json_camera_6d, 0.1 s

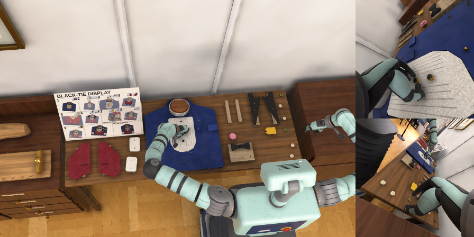R 691 70 1918, -3 41 91, -99 -10 1, 17, tips 13 19 104, 13 60 105, 5 36 62. L 26 88 2021, -3 40 92, -81 53 -26, 11, tips 15 -22 90, 15 -55 91, 5 -36 60. Base. Camera 2761, 3 -40 -91
{"right": {"position": [0.691, 0.070, 1.918], "rotation": [-0.100, 0.907, -0.408, -0.994, -0.104, 0.013], "gripper": 0.017, "thumb": [0.013, 0.019, 0.104], "index": [0.013, 0.060, 0.105], "middle": [0.005, 0.036, 0.062]}, "left": {"position": [0.026, 0.088, 2.021], "rotation": [0.587, 0.748, -0.310, -0.809, 0.529, -0.256], "gripper": 0.011, "thumb": [0.015, -0.022, 0.090], "index": [0.015, -0.055, 0.091], "middle": [0.005, -0.036, 0.060]}, "base": [0.000, 0.000, 0.000]}

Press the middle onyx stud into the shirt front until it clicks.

{"right": {"position": [0.691, 0.070, 1.918], "rotation": [-0.100, 0.907, -0.408, -0.994, -0.105, 0.012], "gripper": 0.017, "thumb": [0.013, 0.019, 0.104], "index": [0.013, 0.061, 0.105], "middle": [0.005, 0.036, 0.062]}, "left": {"position": [0.026, 0.088, 2.020], "rotation": [0.587, 0.748, -0.310, -0.809, 0.529, -0.256], "gripper": 0.012, "thumb": [0.015, -0.022, 0.090], "index": [0.014, -0.056, 0.091], "middle": [0.005, -0.036, 0.061]}, "base": [0.000, 0.000, 0.000]}
